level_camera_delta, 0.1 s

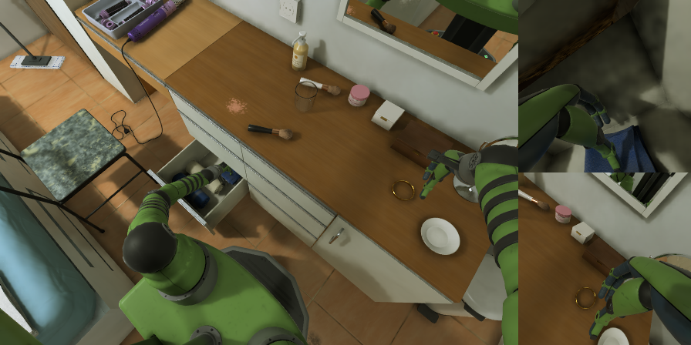R 416 660 268, -9 99 -14, 53 17 83, 44, tips 15 11 146, 23 70 144, 6 70 143. L -200 1405 697, 19 95 26, -56 32 -76, 57, tips 15 -3 146, 23 -75 144, 6 -76 144. Camera 1536, -3 90 43, 100 4 0

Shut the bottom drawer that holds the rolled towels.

R500500500500500500501t500499500m500501500 L486476485511500491497t500497500i500499500
